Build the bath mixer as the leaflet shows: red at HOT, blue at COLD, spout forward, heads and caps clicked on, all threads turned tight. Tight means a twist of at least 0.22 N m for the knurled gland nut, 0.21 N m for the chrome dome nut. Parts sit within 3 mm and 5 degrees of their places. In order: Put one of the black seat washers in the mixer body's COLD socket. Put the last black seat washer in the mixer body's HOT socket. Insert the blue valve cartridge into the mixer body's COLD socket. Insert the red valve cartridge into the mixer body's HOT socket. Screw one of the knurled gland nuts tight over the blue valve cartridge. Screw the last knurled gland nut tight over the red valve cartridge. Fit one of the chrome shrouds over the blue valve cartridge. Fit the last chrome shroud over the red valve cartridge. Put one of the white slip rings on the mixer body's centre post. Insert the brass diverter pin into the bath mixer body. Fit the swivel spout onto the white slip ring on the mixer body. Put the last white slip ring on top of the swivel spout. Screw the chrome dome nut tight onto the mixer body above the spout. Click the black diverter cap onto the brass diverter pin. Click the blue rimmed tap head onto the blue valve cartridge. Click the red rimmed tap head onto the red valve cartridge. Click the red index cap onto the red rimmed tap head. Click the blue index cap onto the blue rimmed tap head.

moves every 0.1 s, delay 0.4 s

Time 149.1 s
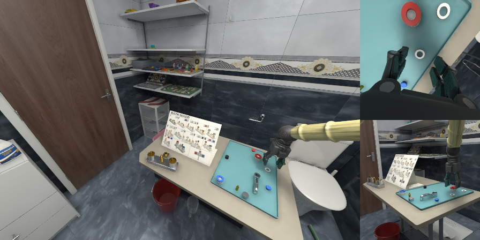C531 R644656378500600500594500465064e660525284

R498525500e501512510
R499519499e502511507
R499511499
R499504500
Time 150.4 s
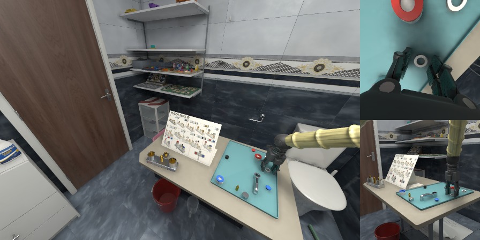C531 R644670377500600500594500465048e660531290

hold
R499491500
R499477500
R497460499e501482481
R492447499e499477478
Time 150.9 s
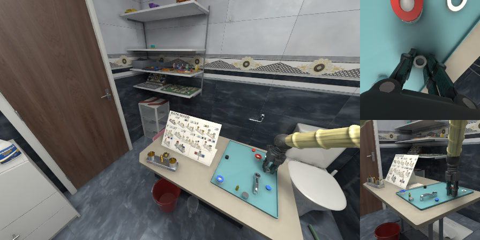C531 R644670377500600500594500465029e660531290

R478448500e492473486
R458461502e484473501
R443475504e477475514
R438486504e474478521
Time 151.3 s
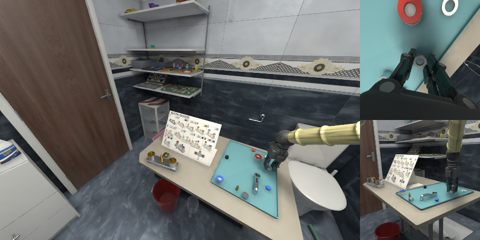C531 R644661377500600500594500465029e660527286

R436492504e472481524
R435495504e471484526
R434497504e469485528
R434498504e467486529
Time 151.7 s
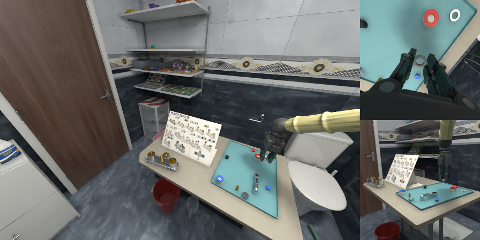C531 R628644378501600500594499465029e654515285

R435498504e465487528
R435498504e463489528
R435497504e462490527
R434497504e460491526
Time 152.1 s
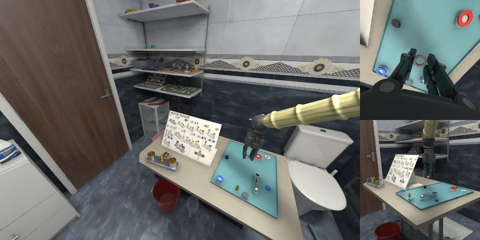C531 R600641380501600500594499465029e640507296

R434498505e458493526
R434498505e457495525
R436498505
R436499505
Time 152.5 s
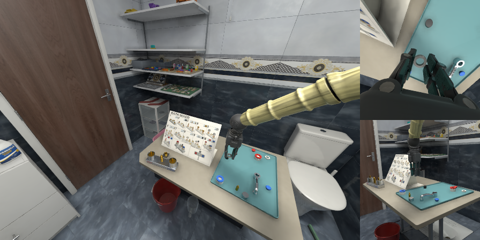C531 R569640382501600500594499465029e618500312

R435499506e457501522
R435499507
R436500507
R436500507e456506517
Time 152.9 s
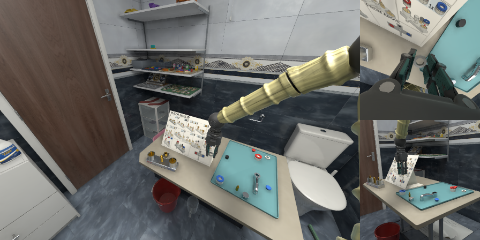C531 R545639384501600500594499465029e603498320

R436500507
R437501507500500501500
R437502508e456511514
R436505507e457515515
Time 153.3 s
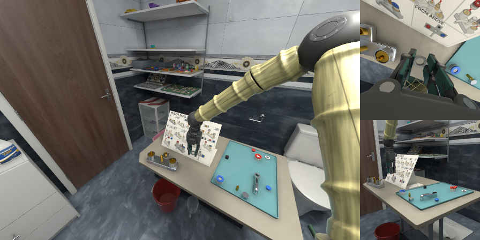C531 R517639386501600500594499465029e581498329

R443511506e458517514
R453518506
R469521504
R487518502
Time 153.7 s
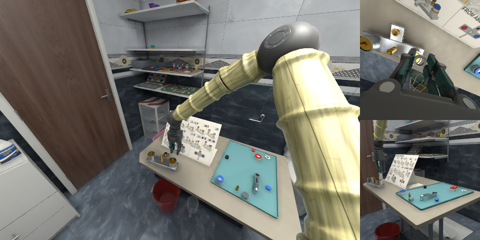C531 R490639389501600500594499465029e561502335

R499513501
R502507501
R501503500
R500501500
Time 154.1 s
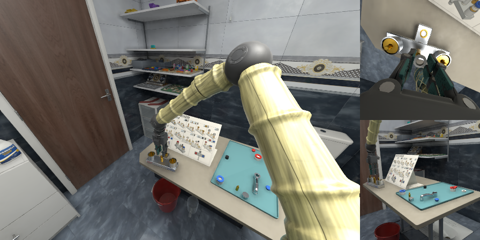C531 R469646392501600499594499465029e545511341

hold
hold
hold
hold
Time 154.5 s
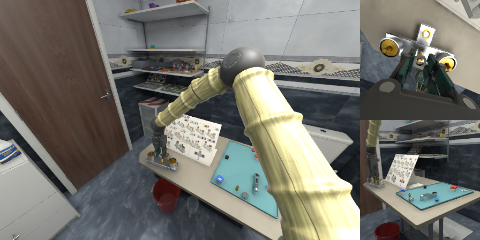C531 R469650392500600500594500465029e543513342

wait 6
R500501500
R500503500
R500505500
R500505500
R500505499
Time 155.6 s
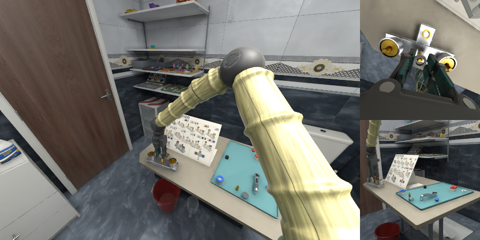C531 R469650392501600500594500465029e543513342

R500505499
R500506500
R500507500
R500506500
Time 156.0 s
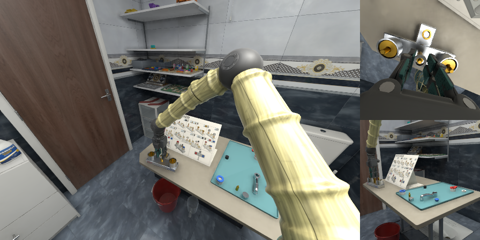C531 R469652392500600500594500465029e542513342

R500505499e503505503
R500505499e503505503
R500505500500500501500e501503502
R500505499e499503501
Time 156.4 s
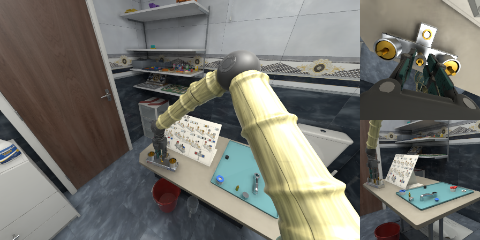C531 R469655392501600500594499465029e541515343

R500505499e499503501
R500506500
R500506500
R500505499
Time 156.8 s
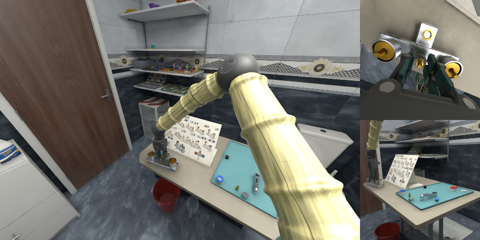C531 R469657392500600500594500465029e542516344

R500505499
R500505500
R500506500
R500505499
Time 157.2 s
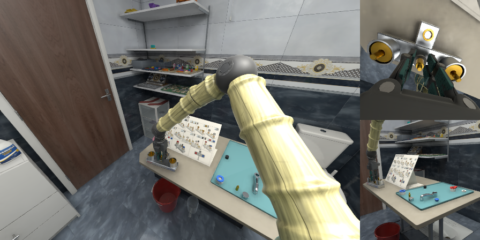C531 R469660392500600500594500465029e541518345

R500505499
R500505499
R500506500
R500504500
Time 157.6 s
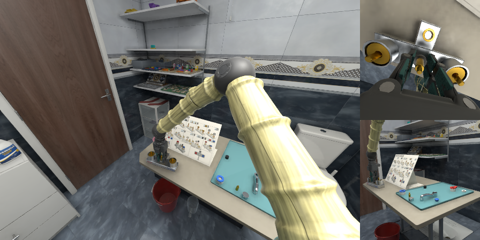C531 R469662392500600500594500465029e540519345

hold
hold
R500500500
hold
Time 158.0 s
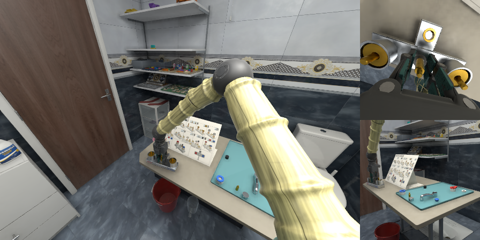C531 R469664392500600500594500465029e539520346

hold
hold
R500500500500500500512
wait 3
R500495500
R500482499
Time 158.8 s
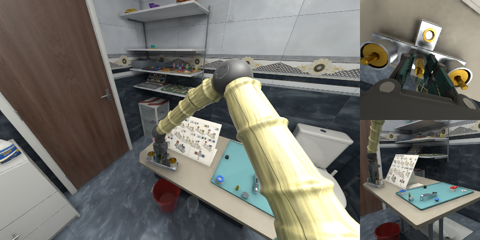C531 R469664392500600500594500465029e539520346

R503468498
R509455496e519472485
R521454491e529469483
R539467484e537470482
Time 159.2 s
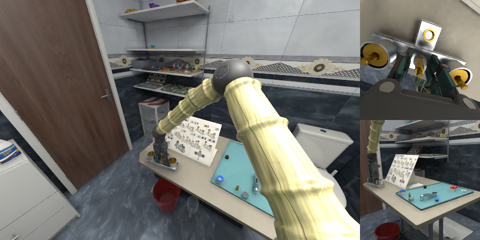C531 R469663392500600500594500465041e540520346

R552482478e542473482
R557493476e542479483
R558499476e541482483
R558502476e540486483
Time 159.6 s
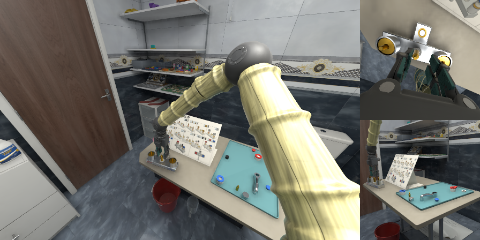C531 R476645389500600501594501465041e552505337

R558502476e540487482
R559503476e539488481
R559503476e538490480
R558503476e538491478
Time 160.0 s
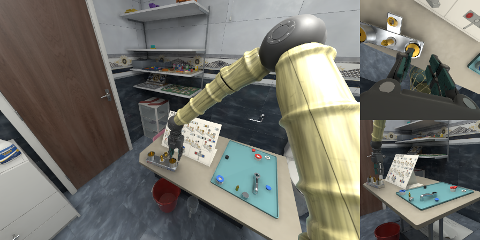C531 R497642380499600501594501465041e565498331

R558503476e538492477
R558503475500500498500e539493476
R558503476
R559504476
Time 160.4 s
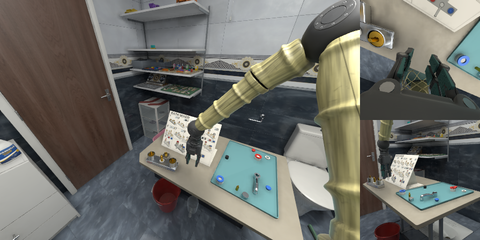C531 R522643370499600500594501465041e583492323

R558505476e539499472
R557508476e539502473
R554512478e532504477
R546516481e523505486
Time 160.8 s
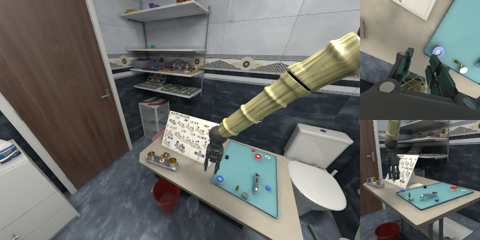C531 R547644359499600501594501465041e600489312

R533518486
R519516493
R507513498
R502508500
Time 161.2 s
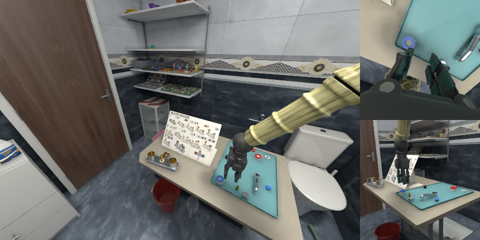C531 R571648349499600501594501465041e617490300

R500504501
hold
hold
R499508500500500500489
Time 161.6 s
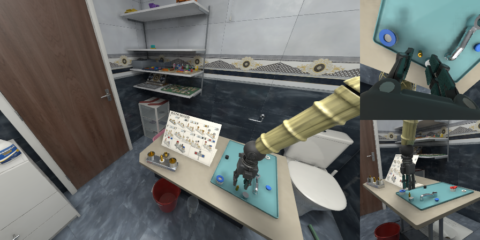C531 R581655345500600500594501465041e620492301

R499516500
R499519501e492510518
R499516501
R500511499
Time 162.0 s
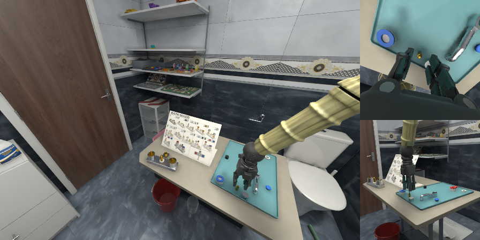C531 R581656345500600500594500465041e619492302

R500507499
R499503500
hold
R500500500
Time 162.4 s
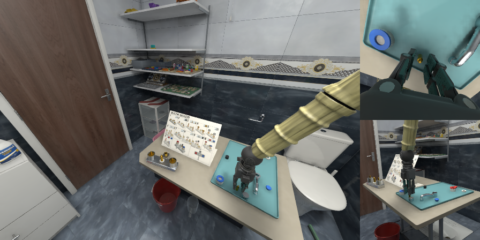C531 R581663345500600500594500465030e616496309

hold
R499500500500500500470
hold
R500499500
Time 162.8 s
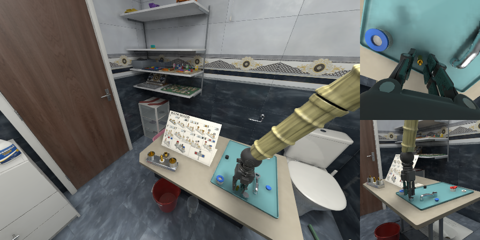C531 R581665345500600500594500465030e614496311

hold
R500497500
R500486500
R499471500e518488472
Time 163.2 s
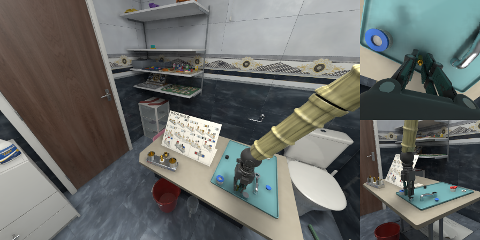C531 R581665345500600500594500465009e614496311

R496455501e523484459
R489447505e518482458
R473455515e502486479
R458469524e483492505
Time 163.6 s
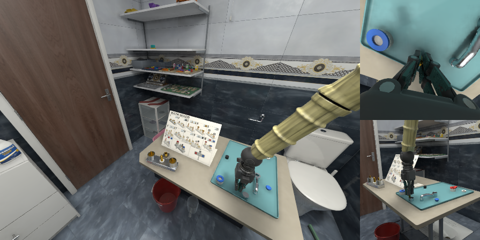C531 R581663345500600500594500465008e615495308

R449482530e471497523
R445489531e467500530
R445494530e465504533
R445497530e463506533
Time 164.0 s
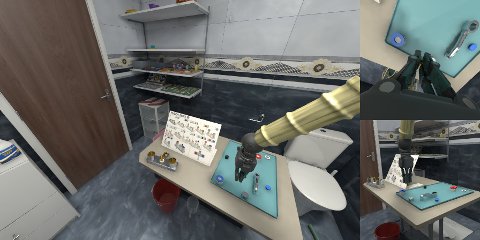C531 R575643349500600501594500465008e621488295

R444499531e463508532
R444499531e462509530
R444499531e462511529
R445499531
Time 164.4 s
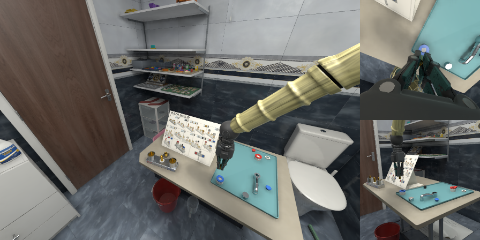C531 R553637361501600500594499465008e607487306

R445499531
R444499531e463515524
R444498531
R445499531
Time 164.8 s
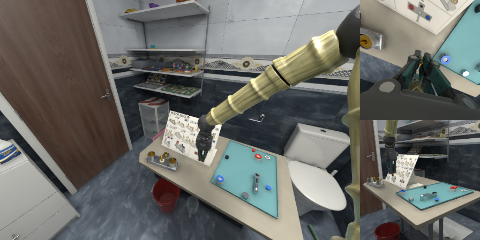C531 R530636374501600500594499465008e590491319

R445500531e461520522
R445503531
R447510530
R451518527
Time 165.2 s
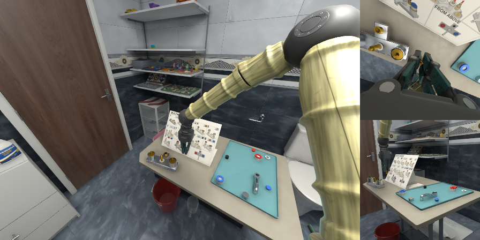C531 R506635388501600500594499465008e573497329

R467529518501500501500e473531519
R486536508
R498530502
R501518501
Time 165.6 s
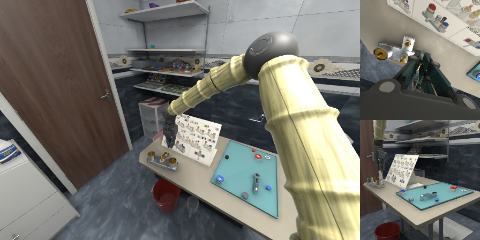C531 R483637401501600499594499465008e554506339

R500509500500500500500
R500506500
hold
hold
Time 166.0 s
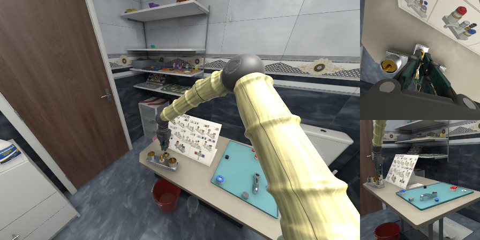C531 R473650405500600500594500465008e545517345

R500499499
hold
hold
hold
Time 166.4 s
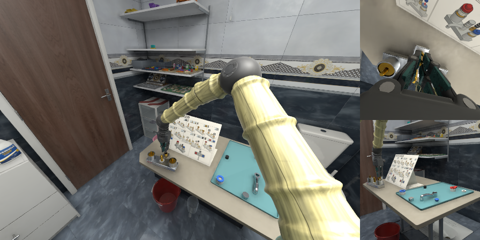C531 R474653406500600500594500465008e545519346

hold
R500501500
R501502500
R501504500
R500505499
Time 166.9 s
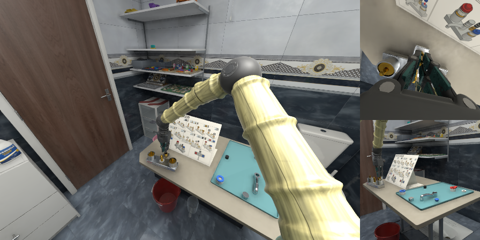C531 R474653406500600500594500465008e545519346

R500505499
R500505500
R500505500
R500506500
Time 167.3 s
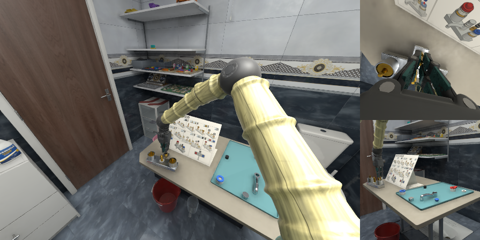C531 R474654406500600500594500465008e545519346

R500505500
R500505500
R500505499
R500505499
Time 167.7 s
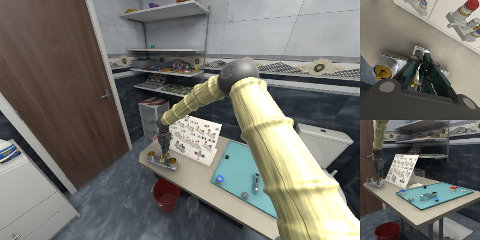C531 R474657406500600500594500465008e544521347

R500504500
hold
hold
R500500500
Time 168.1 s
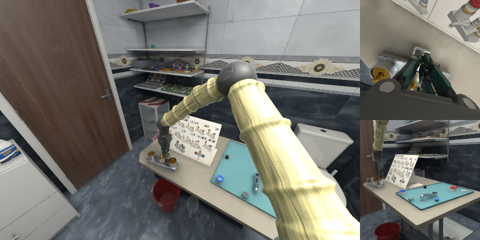C531 R474659406500600500594500465008e543522347

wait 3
R500500500500500500540
R500500500500500500540
R500500500500500500540
R500499500500500500524
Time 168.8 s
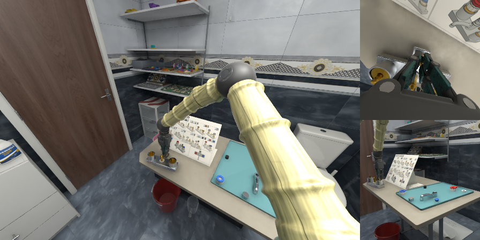C531 R474659406500600500594500465008e543522347

hold
hold
R500495500
R500482499
